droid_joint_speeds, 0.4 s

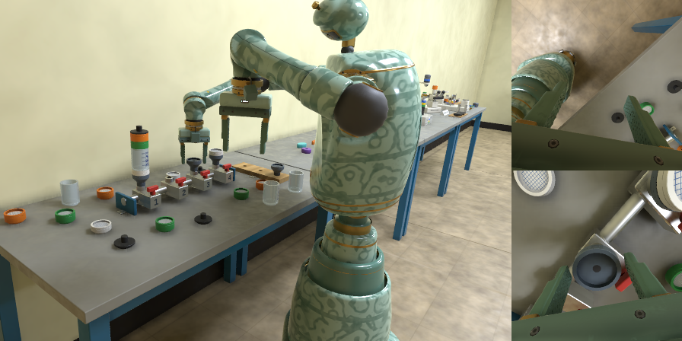R joints 96 17 -108 65 -109 86 -91, 590 -121 115, 0 0 -100, -92 -40 0, 68. L joints 98 92 -69 131 -125 133 83, 319 397 317, 0 0 -100, 100 3 0, 74. Torso joints 294. Base. Camera 180 1270 542, 12 -95 -30, -99 -14 5

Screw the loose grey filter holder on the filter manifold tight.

[0.00, -0.01, 0.00, -0.01, 0.00, 0.00, -0.01, 0.54, 0.00, 0.00, 0.00, 0.00, 0.00, 0.00, 0.00, 0.33, 0.000, 0.000, 0.000, 0.000]
